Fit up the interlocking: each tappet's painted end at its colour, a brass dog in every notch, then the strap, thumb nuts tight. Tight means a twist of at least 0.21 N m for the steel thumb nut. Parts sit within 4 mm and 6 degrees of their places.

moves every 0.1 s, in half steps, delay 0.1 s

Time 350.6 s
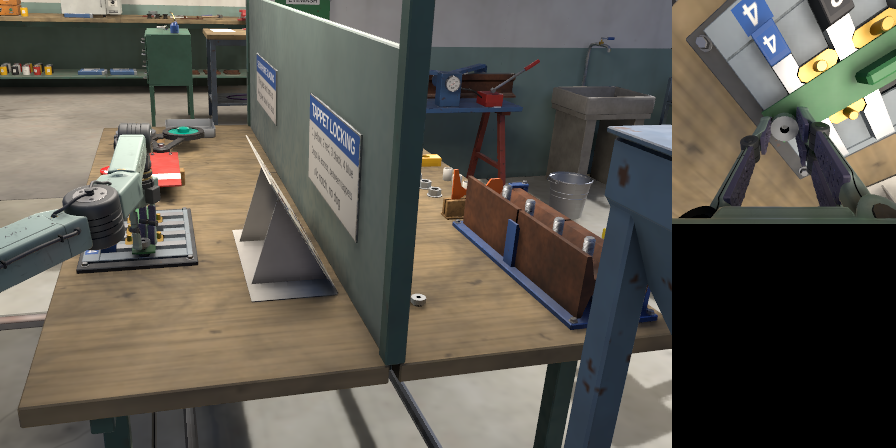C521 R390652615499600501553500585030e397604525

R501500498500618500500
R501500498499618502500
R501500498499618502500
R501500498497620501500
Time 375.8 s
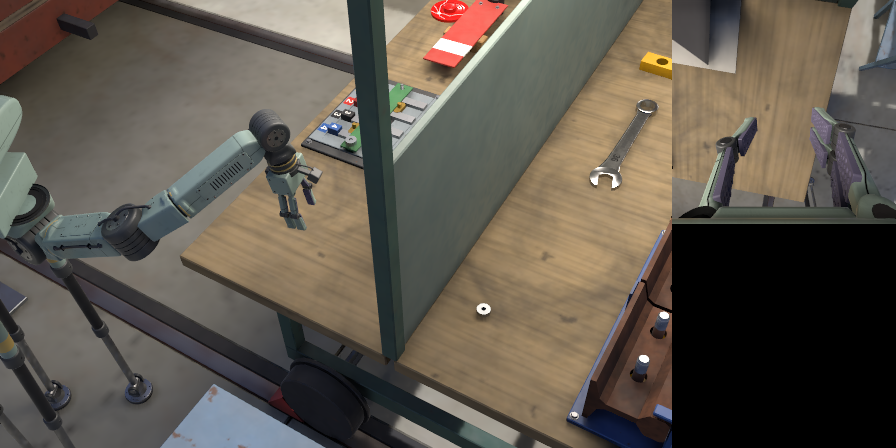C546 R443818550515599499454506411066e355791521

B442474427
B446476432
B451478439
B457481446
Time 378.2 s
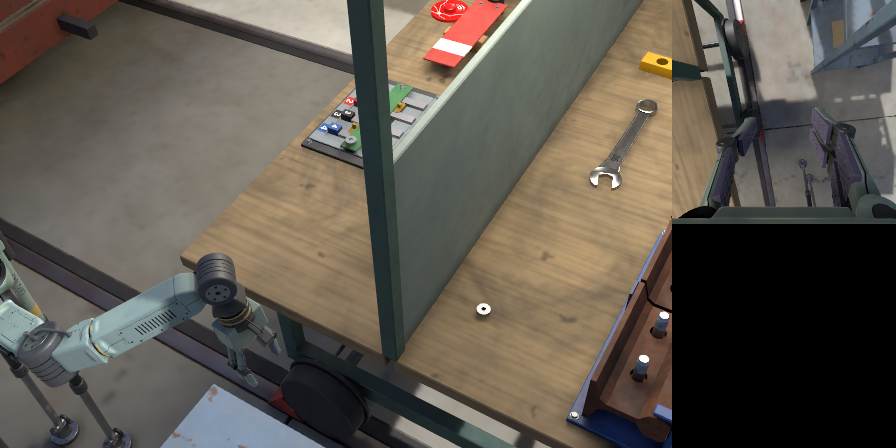C546 R440817463515599495436506424066e348791454

B568489519
B569489520
B571490521
B572490520
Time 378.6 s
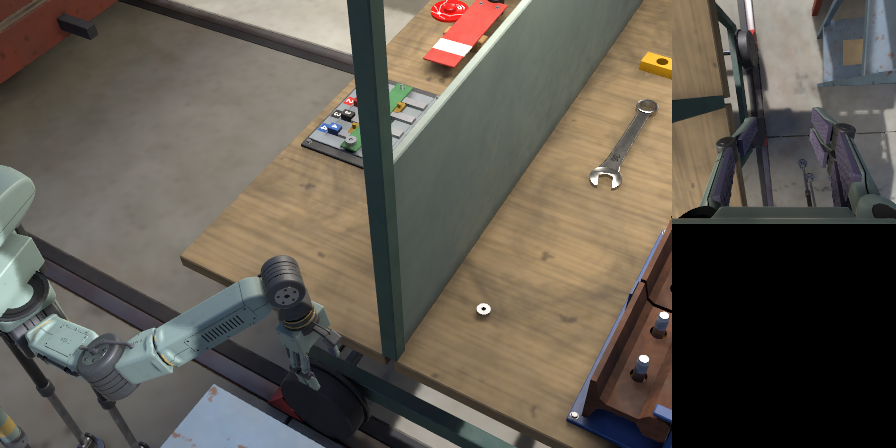C546 R470818460515599496440506420066e379791446

B574489520
B574489521
B573489521
B572489520
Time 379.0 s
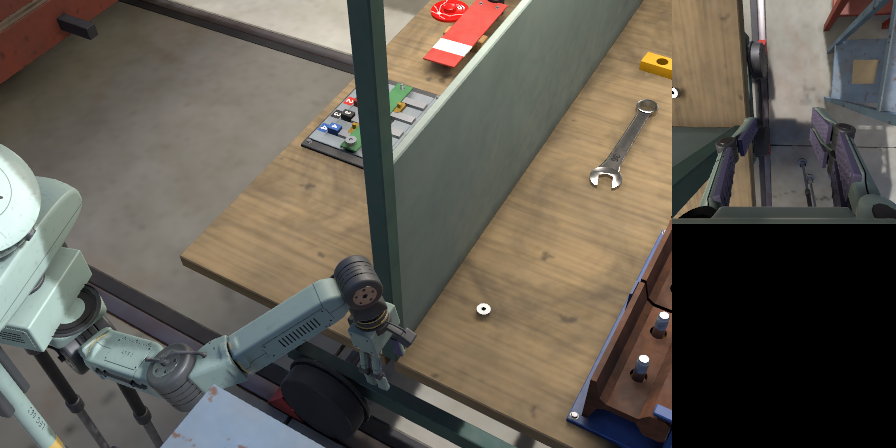C546 R502817459515599497445506416066e412791439

B570489519
B569490519
B569490520
B567490519
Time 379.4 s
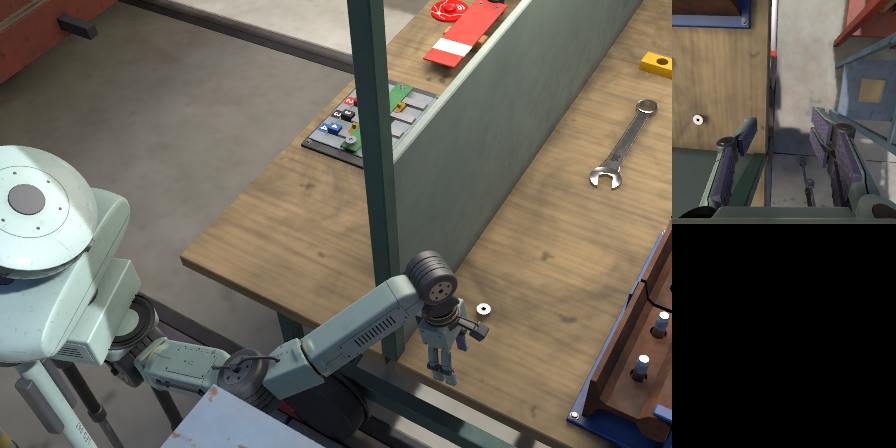C546 R533817459515599498450506413066e444791434

B564490518
B559491517
B557491516
B553492515
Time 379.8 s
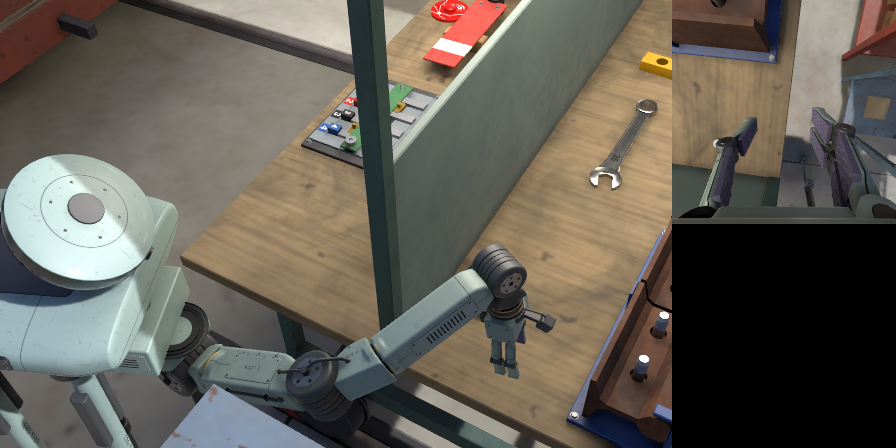C546 R559818461515599499455506411066e472791431

B551492514
B545493513
B540494512
B535495510
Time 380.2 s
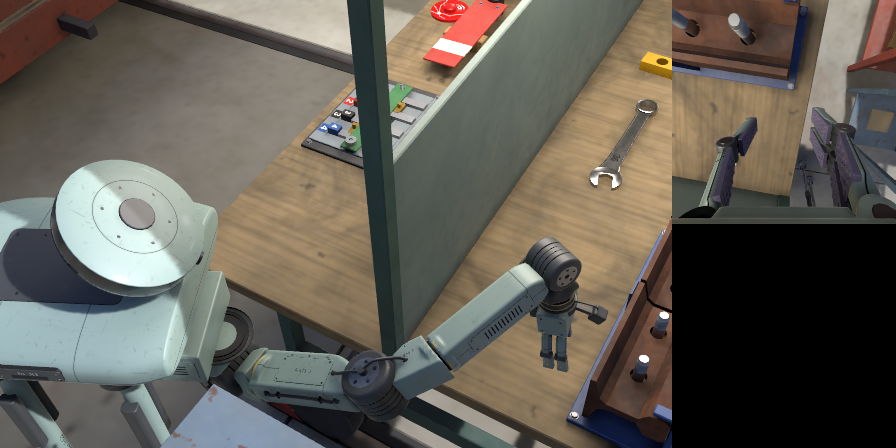C546 R580818464515599499459506409066e494791431

B531495508
B526495507
B521496506
B516497505
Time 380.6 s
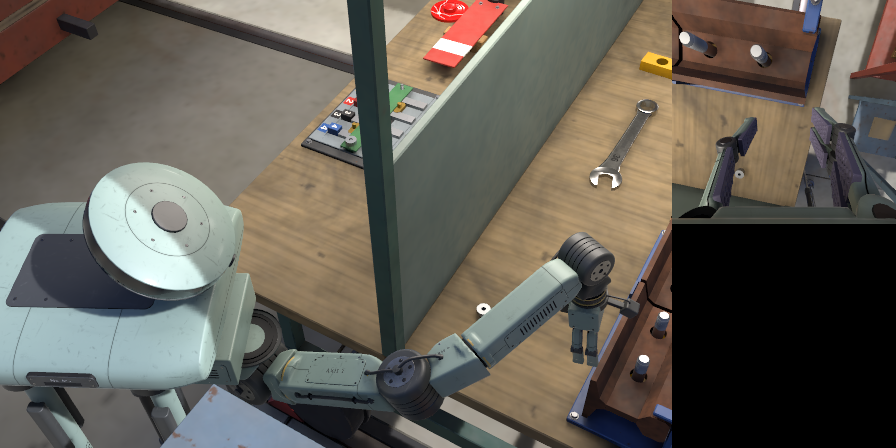C546 R592818466515599500461506408066e506791430

B511499503
hold
hold
hold
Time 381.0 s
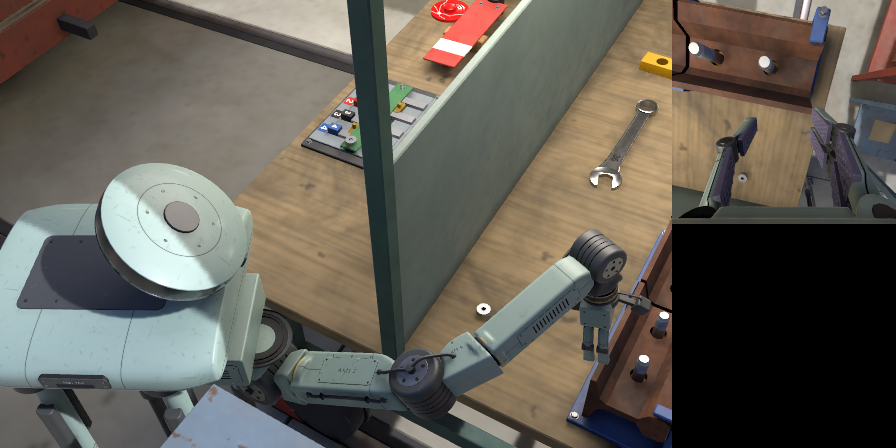C546 R594818466515599500461506408066e509791430

hold
hold
R495504509500492496500
R487510521502484488500
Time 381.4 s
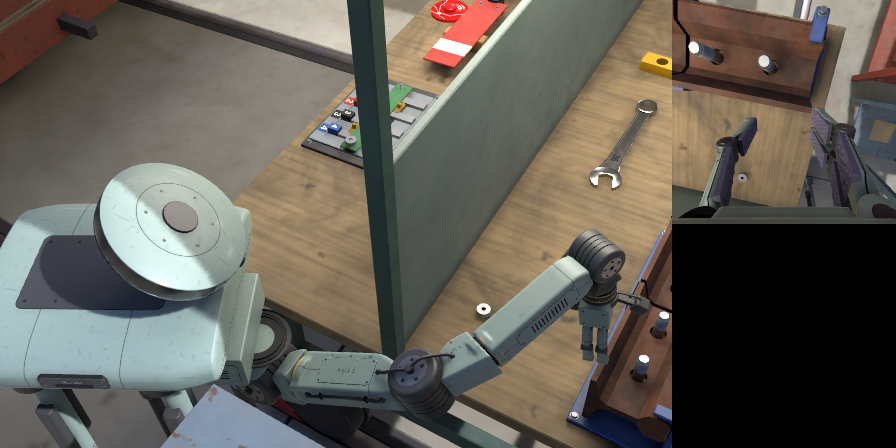C546 R594818467517599500464506407066e509791429

R475518534500472480500
R467524546497462473500
R460528560495454467500
R453534569491448469500
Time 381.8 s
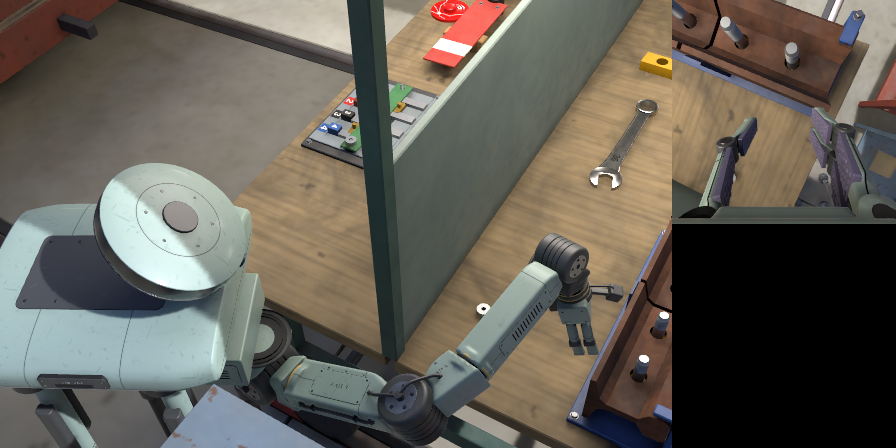C546 R587823477535594505491509401066e502794416

R447538574486444471500
R447538576481444475500
R444540580478444483500
R444540578475444491500
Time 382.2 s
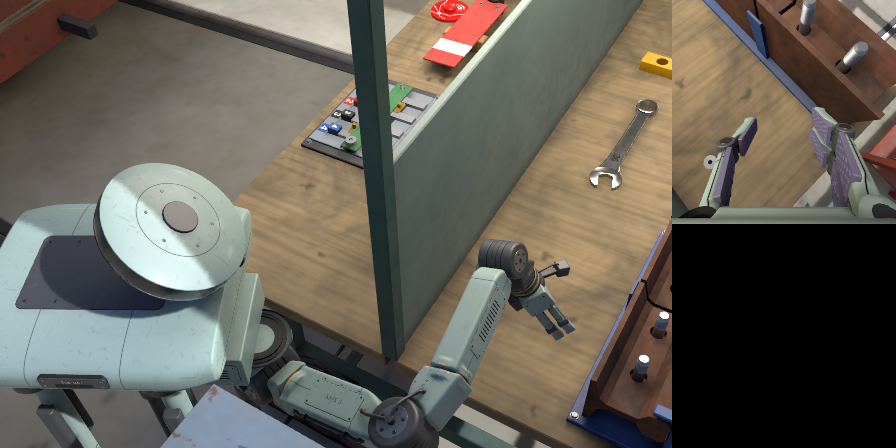C546 R576831493549587510533493406066e500797411

R442542579471442499500
R443542576471444508500
R444540573471446519500
R447538570470448528500
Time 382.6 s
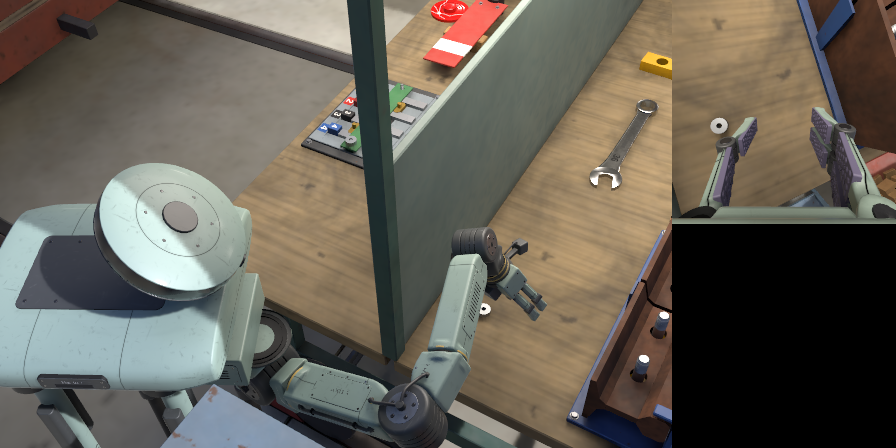C546 R563840510539591510569478432066e506796420

R451534564475452534500
R455536558479454537500e543522577
R460540549483458537500e541534572
R466544543487466531500e533532562
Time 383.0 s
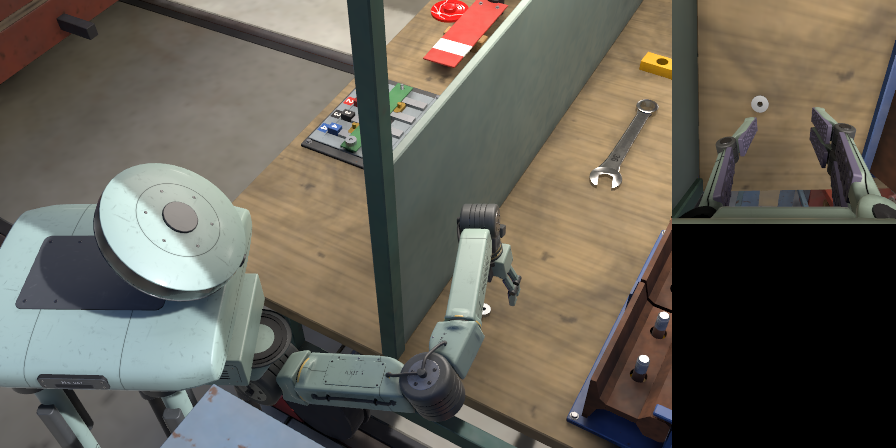C546 R553848523511599503593491464066e516800437

R476542530493476520500
R489536515496488512500
R495522504
hold
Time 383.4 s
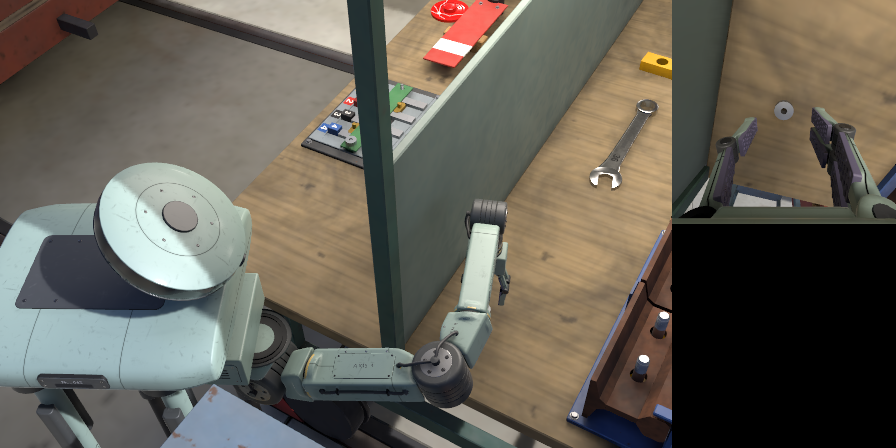C546 R550856527499600500597500475066e519805443

R500500500
hold
hold
hold
R499514498500498500480
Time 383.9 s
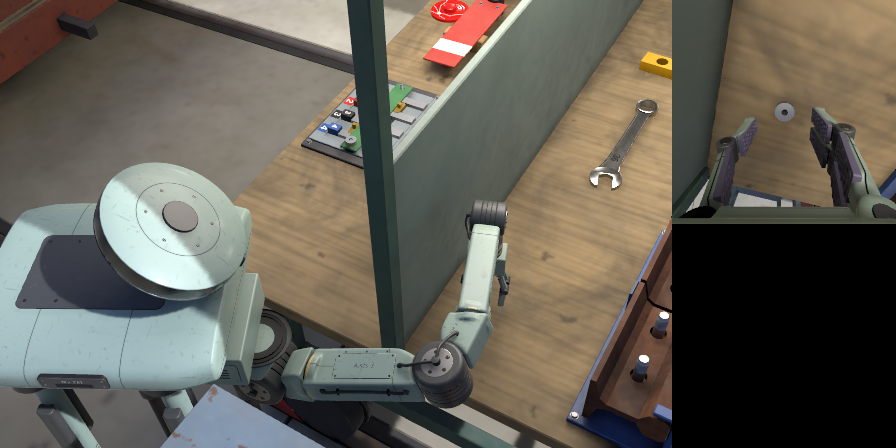C546 R550856527500600500597500475066e519805443

R501528497
R502540499
R500542500
R500538500
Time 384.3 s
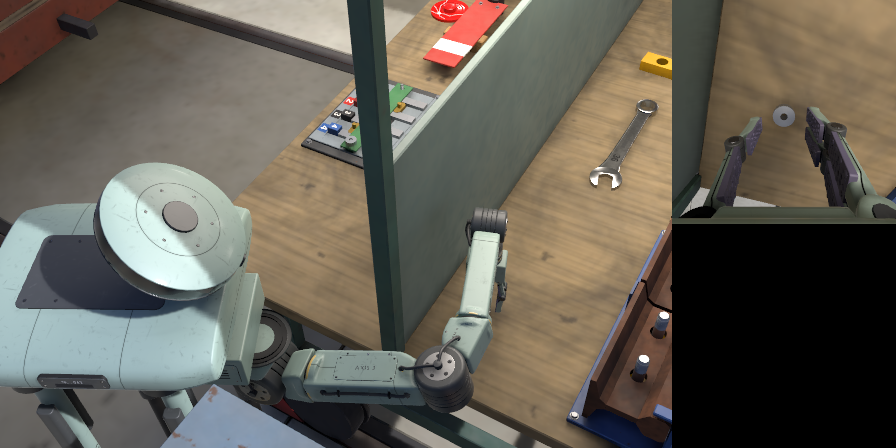C546 R550864527500600500597500476046e519809442

R500534500
R500526500
R500522500
R500512500
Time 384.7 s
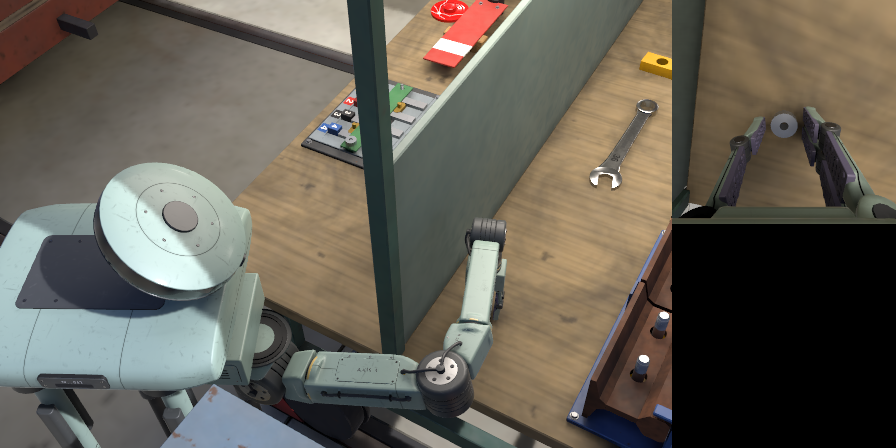C546 R550870527500600500597500476046e520812442

hold
hold
R500500500502500499460
R500500500502500499460
R500500500500500500460
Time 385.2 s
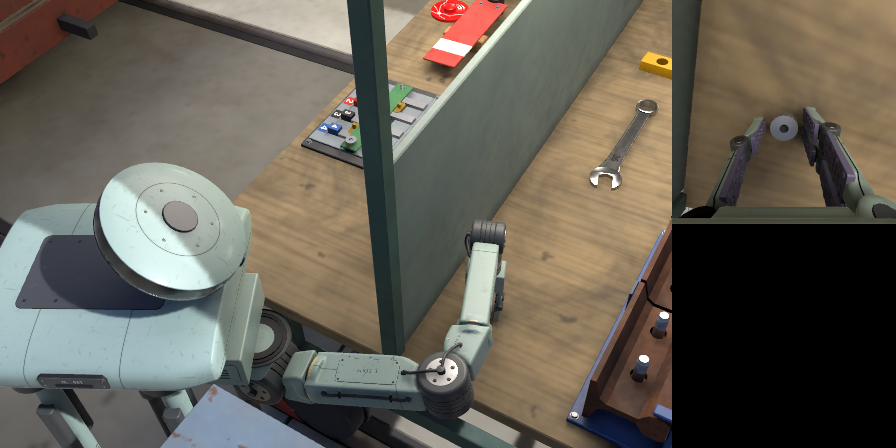C546 R550870527500600500597500476042e520812441

R500500500500500500461
hold
hold
hold
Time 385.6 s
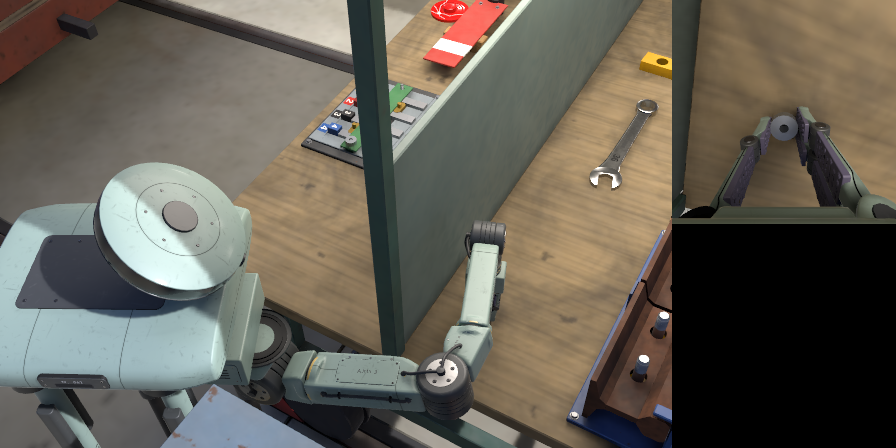C546 R550870527500600501597500476029e520812441

hold
hold
hold
R500478500
R500454500
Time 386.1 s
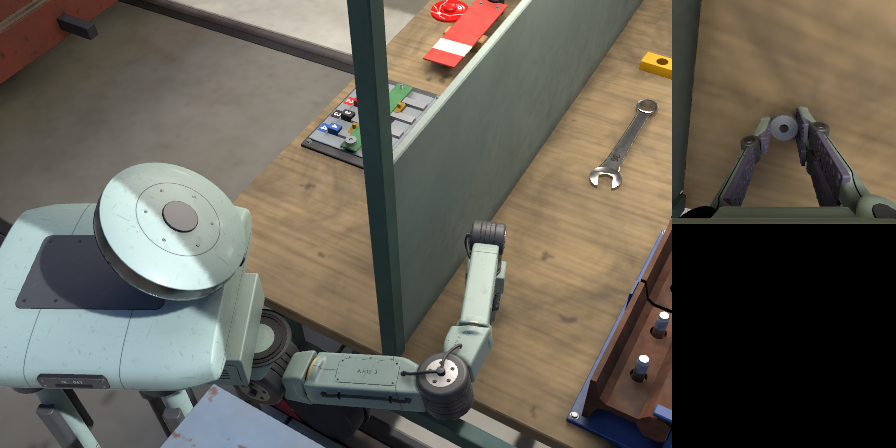C546 R550870527500600500597500476029e520811441

R504428494
R513412484
R527408467
R540418451498500501500
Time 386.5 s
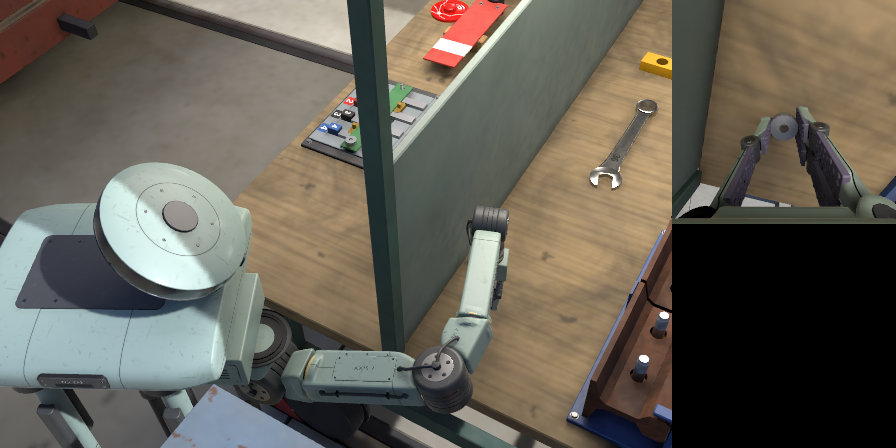C546 R552853525500600501597500476029e518803440

R552428439
R559432430
R563436424
R566440420
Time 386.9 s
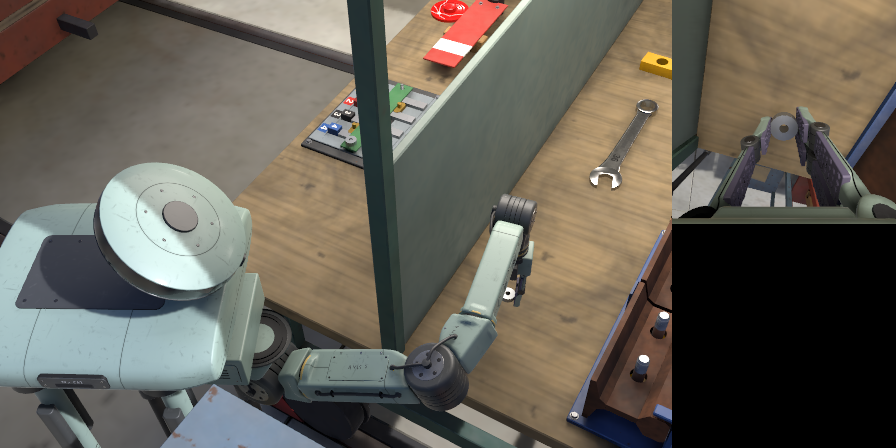C546 R563838511499600500597501476029e515797437

R570442419
R570444419
R566448420
R560452427497500499500
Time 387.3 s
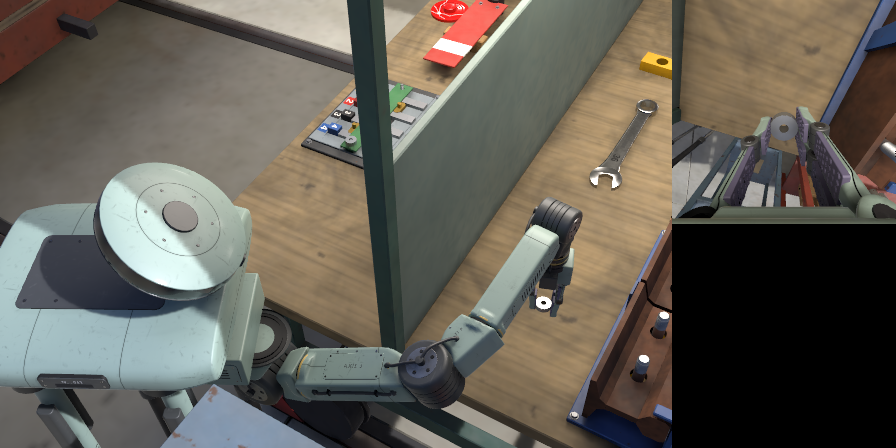C546 R578825493499600501597501476029e513793438

R548462443
R531476465
R517488484
R505496496
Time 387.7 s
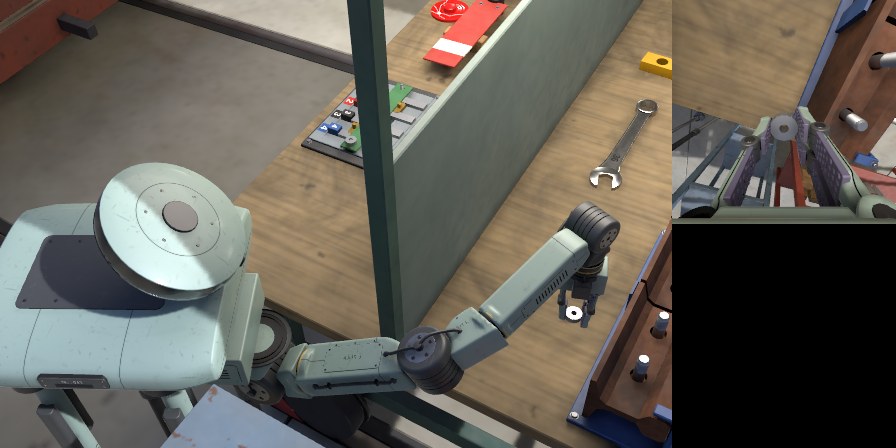C546 R587818482499600500597501476029e514790443

R500500500
hold
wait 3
R501500502
hold
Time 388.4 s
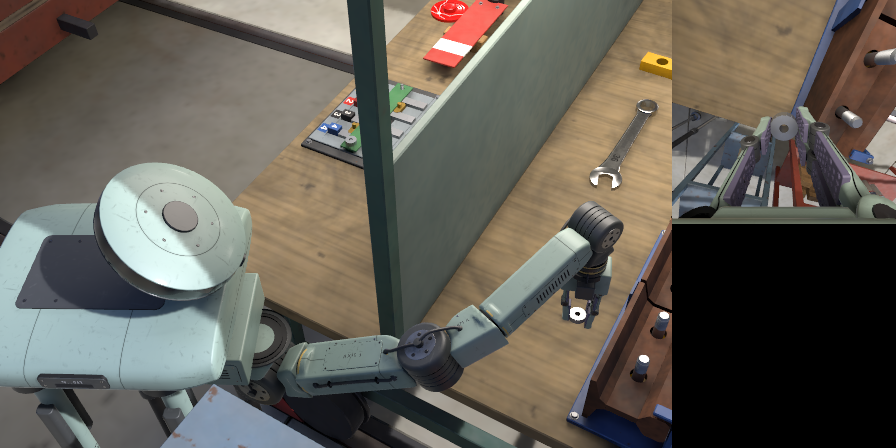C546 R588818482500600499597500476029e514790443

hold
R500500500
hold
B498501499
B494502496
B487504492
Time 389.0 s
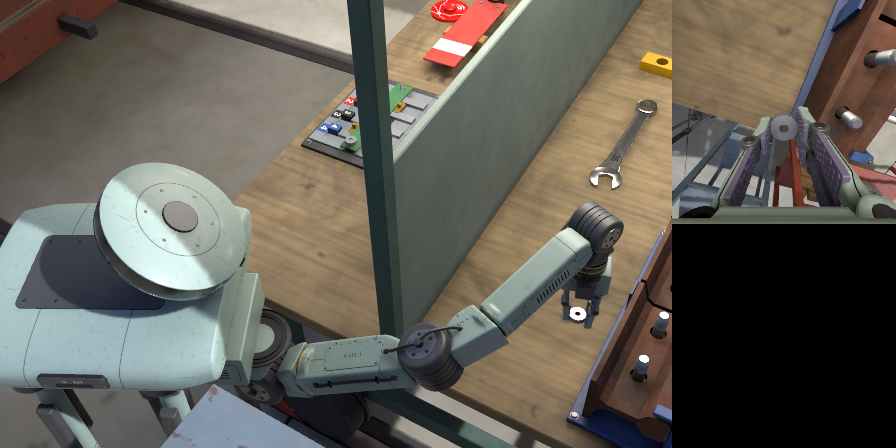C546 R587818482500600499597500475029e513790443

B480507487
B474510483
B467512478
B462514475
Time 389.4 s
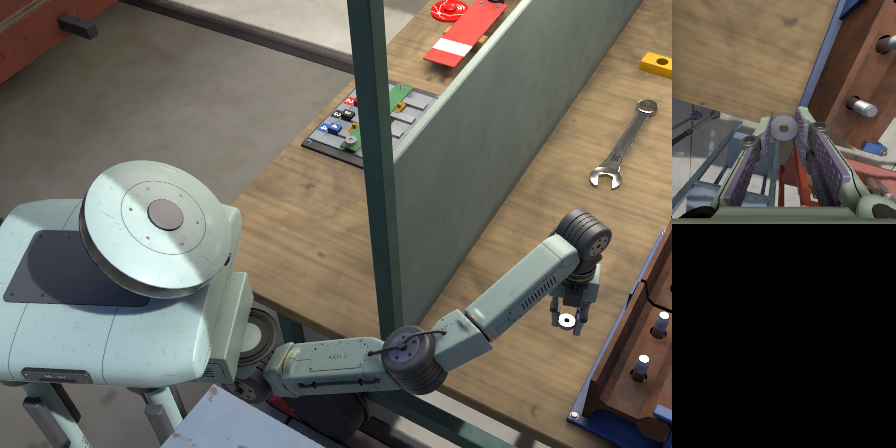C546 R579818477499600499596500471029e501790441

B456516471
B452518468
B447520464
B444522462
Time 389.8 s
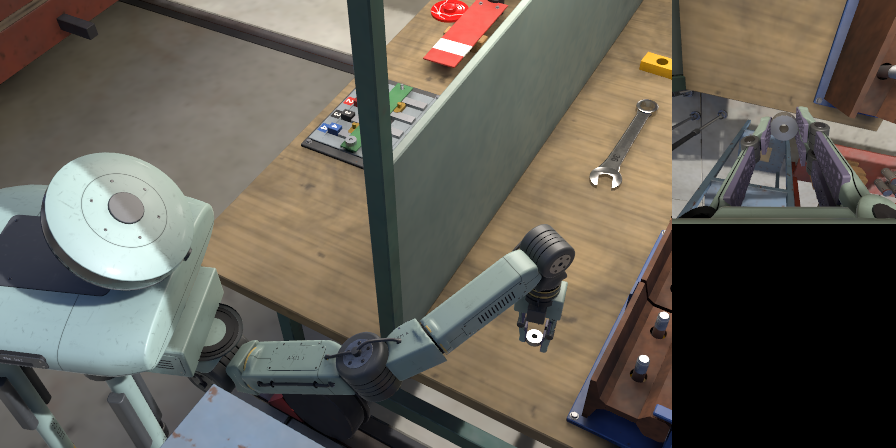C546 R559818468499600500593500462029e477790439

B441523461
B438524459
B435525457
B433526455
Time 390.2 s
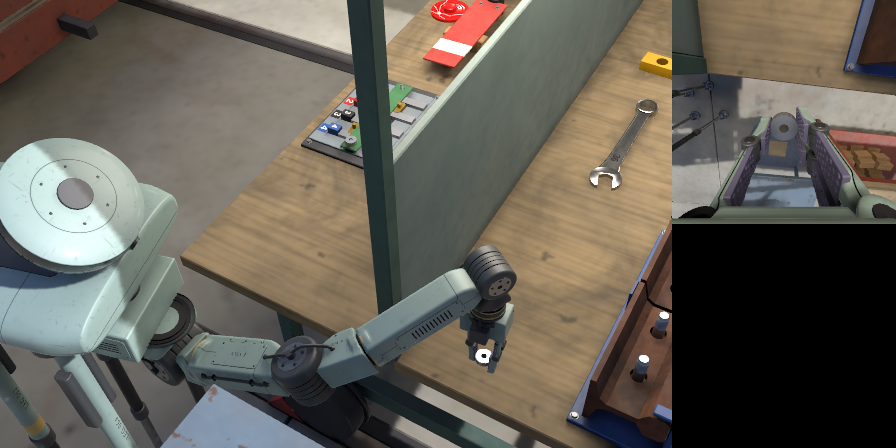C546 R532818459499600500587500451029e447790440

B433526455
B433527455
B434526456
B435525457
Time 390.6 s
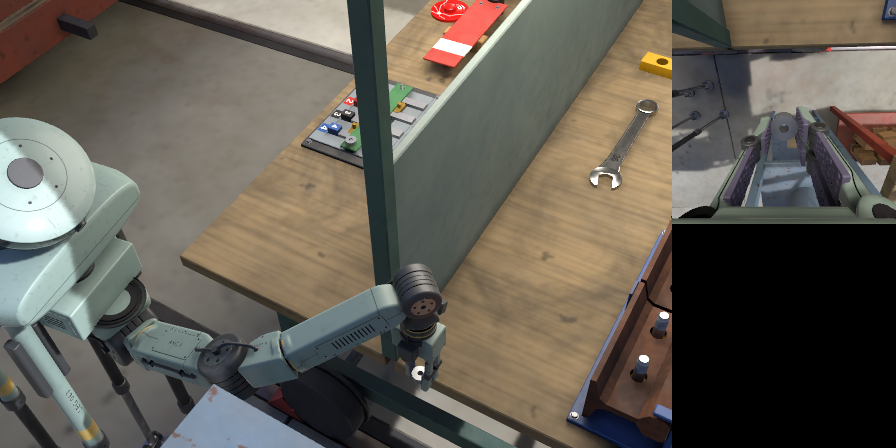C546 R501818452500600500580500440029e414790446

B436525458
B439524459
B444522462
B447520464
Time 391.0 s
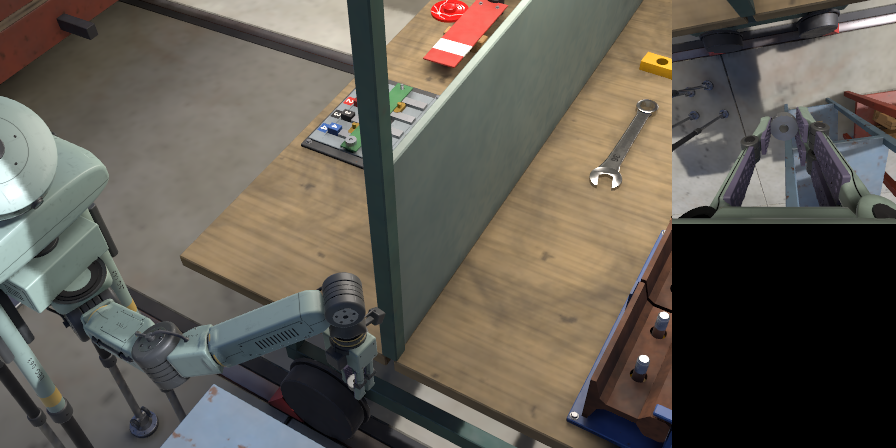C546 R472817451500600500572500430029e385790455

B451518467
B456516471
B462514475
R501504497501500502500 B467512478
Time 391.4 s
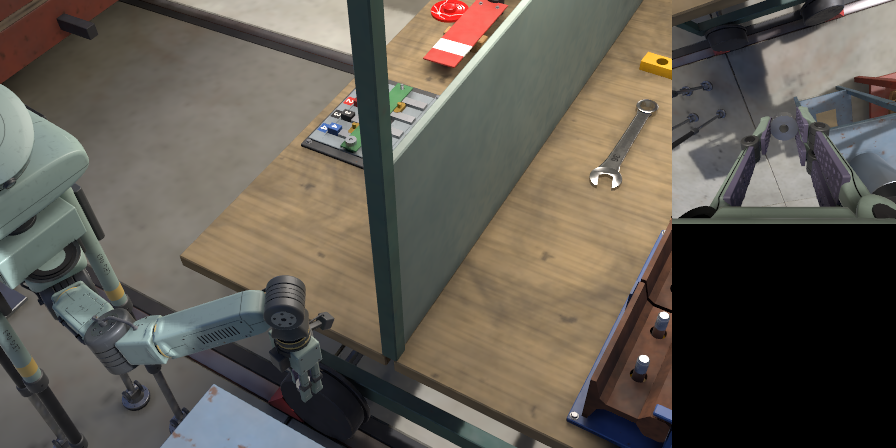C546 R450818451500600500565500424029e365790463

R500500500 B474510483
B480507487
B486505491
B493502496
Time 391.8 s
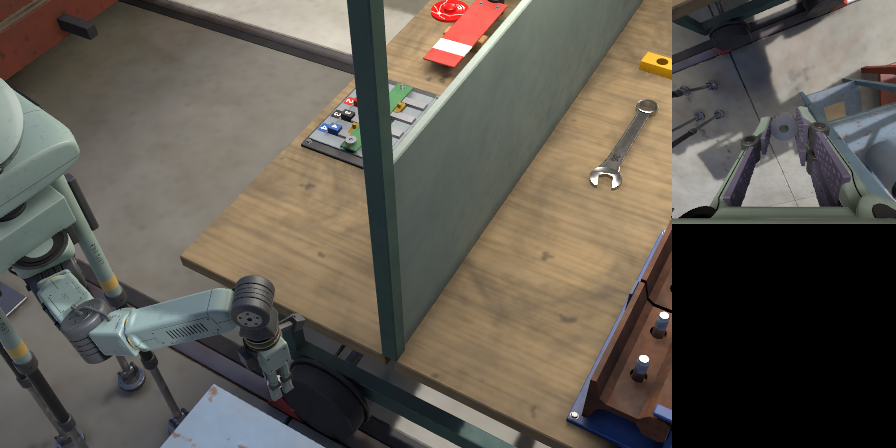C546 R439818453499600500561501421029e356790469

B496503503
B490508514
B479515527
B468522540
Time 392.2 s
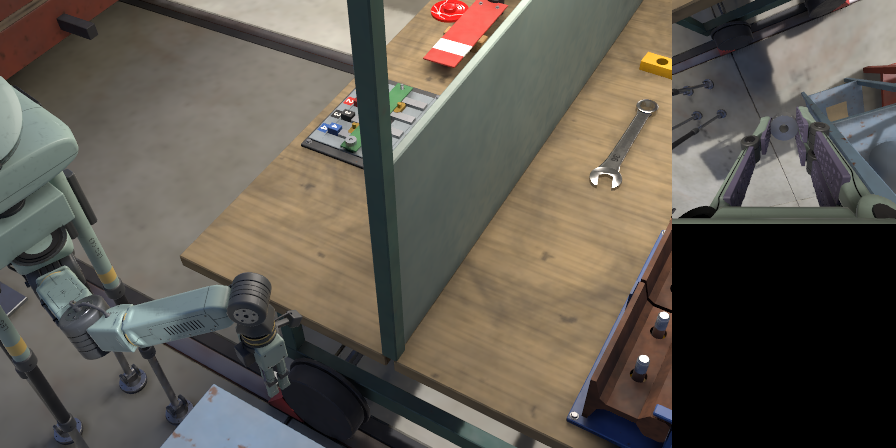C546 R441819460499600501563501422029e359790478

B459527551
B452531560
B448534565
B447535567
